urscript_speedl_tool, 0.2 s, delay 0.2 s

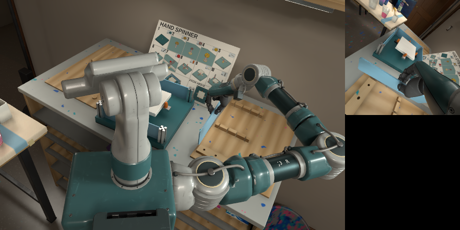R 221 693 775, 2 100 -1, -87 3 50, 0, tips 15 40 124, 23 54 125, 7 54 125, -10 42 56, -22 41 51. Base. Camera 1708, 6 68 73, 100 -9 0

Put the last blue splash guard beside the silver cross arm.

speedl(in_tool([-0.005, 0.139, -0.047, -0.14, -0.02, -0.11]), a=5)
rq_move(255)
set_thumb([0.000, 0.000, 0.000])
set_index([0.000, 0.000, 0.000])
set_middle([0.000, 0.000, 0.000])
set_ring([0.000, 0.000, 0.000])
set_little([0.000, 0.000, 0.000])
set_base([0.000, 0.000, 0.00])
